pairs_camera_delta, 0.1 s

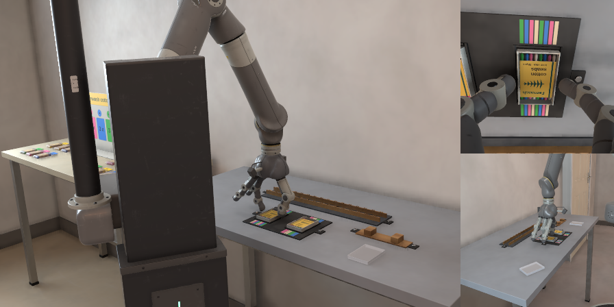R 127 166 1546, 3 96 27, -70 -17 69, 55, tips 0 -40 176, 30 123 159, 0 39 178, -30 124 157. Base. Camera 580, -5 -97 -24

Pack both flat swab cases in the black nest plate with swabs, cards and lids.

position x=-3 y=-17 z=-3 rotation rx=+0.0 ry=+0.2 rz=+0.1 grip=+3 thumb thumb_x=+0 thumb_y=-3 thumb_z=+0 index index_x=+0 index_y=+2 index_z=-2 middle middle_x=+0 middle_y=+2 middle_z=+0 | base forward=+0 left=+0 turn_left=+0.0
